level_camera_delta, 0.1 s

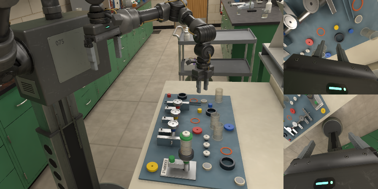R -135 242 723, 0 100 0, -55 0 -83, 110. L 265 563 1081, -1 100 0, 84 0 55, 38. Camera 738, -4 46 89, 100 9 0

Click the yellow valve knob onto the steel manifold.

R500500500 L500548520500506499500
